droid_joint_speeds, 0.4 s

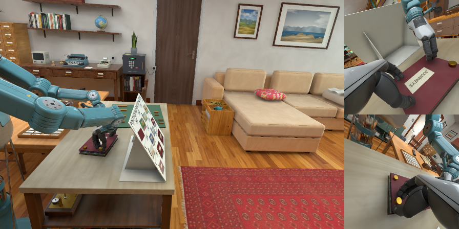R joints 63 27 -73 57 103 -72 -90, 494 -150 843, 1 0 -100, -32 95 0, 26, tips 15 26 125, 24 67 125, 7 68 125. L joints 49 2 -36 48 63 -58 -30, 552 -7 842, -21 -27 -94, -66 74 -6, 59, tips 18 -10 124, 21 -83 125, 5 -84 125. Torso joints 359. Base. Camera 293 -1109 1388, 49 79 -36, 86 -51 6

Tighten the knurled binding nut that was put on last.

[0.23, -0.66, -0.12, -1.14, -0.11, -0.75, -1.33, 0.72, 0.000, 0.000, 0.000, 0.000, 0.000, 0.000, 0.000, 0.000, 0.000, 0.00, 0.00, 0.00, 0.00, -0.01, 0.00, 0.01, 0.39, 0.000, 0.000, 0.000, 0.000, 0.000, 0.000, 0.000, 0.000, 0.000, 0.000, 0.000, 0.000, 0.000]
